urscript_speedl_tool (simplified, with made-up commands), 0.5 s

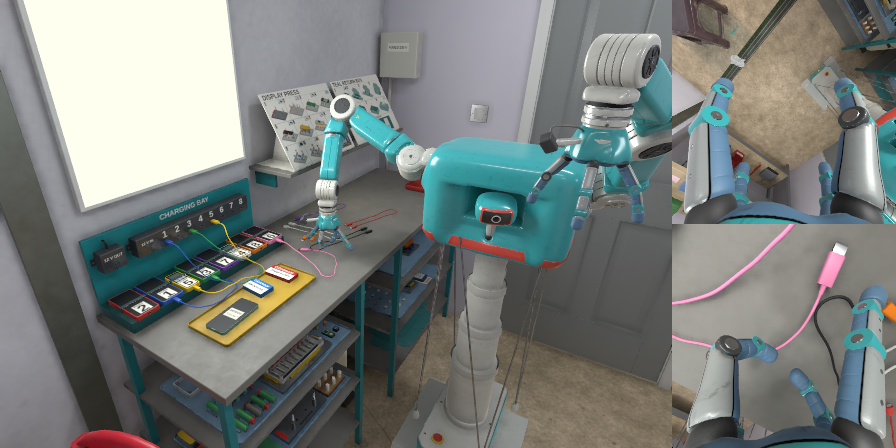R -37 701 1323, 0 100 0, 55 0 83, 22, tips 0 -18 111, 92 0 112, 0 18 111, -96 0 109. L 385 253 597, -1 100 0, -84 -1 55, 126, tips 0 73 123, 73 0 123, 0 -73 123, -73 0 123. Base. Camera 741, -1 42 91, 100 2 0

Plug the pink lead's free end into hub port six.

right: speedl(in_tool([0.028, 0.001, 0.053, 0.00, 0.00, -0.05]), a=5)
right: rq_move(241)
right: set_thumb([0.000, 0.017, -0.007])
right: set_index([-0.003, 0.000, 0.002])
right: set_middle([0.000, -0.024, -0.011])
right: set_ring([0.001, 0.000, 0.002])
left: speedl(in_tool([0.000, 0.000, 0.000, 0.00, 0.00, 0.00]), a=5)
left: rq_move(0)
left: set_thumb([0.000, 0.000, 0.000])
left: set_index([0.000, 0.000, 0.000])
left: set_middle([0.000, 0.000, 0.000])
left: set_ring([0.000, 0.000, 0.000])
set_base([0.000, 0.000, 0.000])
